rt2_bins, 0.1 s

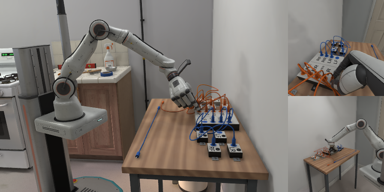R 707 283 920, 53 21 -82, 34 -94 -2, 0, tips 22 53 177, 24 79 179, 9 64 90, -15 60 81, -31 59 73. Base. Camera 1088 -894 1347, -49 83 -28, 87 50 -6

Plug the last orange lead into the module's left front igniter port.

0 127 128 129 128 128 128 251 127 123 129 127 133 129 128 127 130 128 130 128 128 129 126 128 128 128
